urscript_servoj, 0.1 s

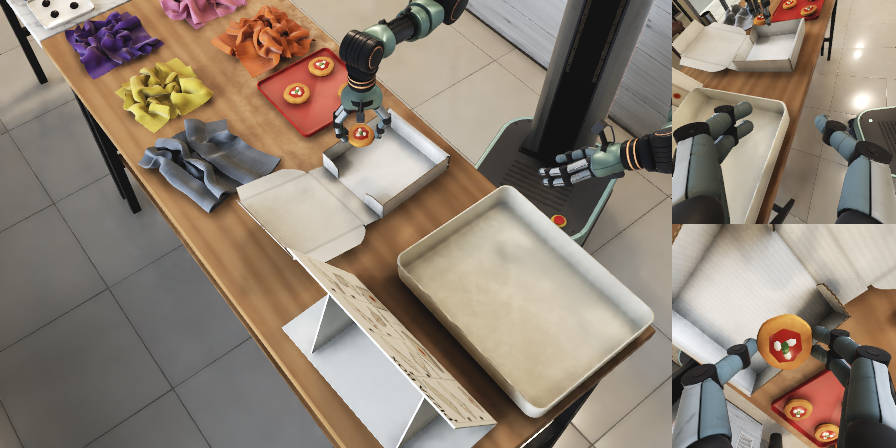R joints 47 8 60 8 -104 53, 648 -303 893, 5 3 -100, 55 -84 0, 57, tips 0 -37 145, 12 38 146, -12 37 146. L joints 24 11 92 64 -97 6, 560 118 955, 15 -79 -60, -96 4 -29, 69, tips 0 44 146, 12 -42 146, -12 -43 147. Torso joints 706. Base. Camera 1581 282 2133, -46 -33 -82, -55 83 -3
servoj([0.8277, 0.1446, 1.0421, 0.1414, -1.8224, 0.9267]) # right
rq_move(139) # right
set_thumb([0.000, -0.037, 0.145]) # right
set_index([0.012, 0.038, 0.146]) # right
set_middle([-0.012, 0.037, 0.146]) # right
servoj([0.4223, 0.1954, 1.6141, 1.1152, -1.6977, 0.1123]) # left
rq_move(115) # left
set_thumb([0.000, 0.044, 0.146]) # left
set_index([0.012, -0.042, 0.146]) # left
set_middle([-0.012, -0.043, 0.147]) # left
set_torso([0.706])
set_base([0.000, 0.000, 0.0000])

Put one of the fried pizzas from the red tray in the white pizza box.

servoj([0.8787, 0.0520, 0.9431, 0.0816, -1.7449, 1.0055]) # right
rq_move(169) # right
set_thumb([0.000, -0.032, 0.145]) # right
set_index([0.012, 0.035, 0.146]) # right
set_middle([-0.012, 0.033, 0.146]) # right
rq_move(113) # left
set_index([0.012, -0.043, 0.146]) # left
set_base([0.000, 0.000, 0.0005])
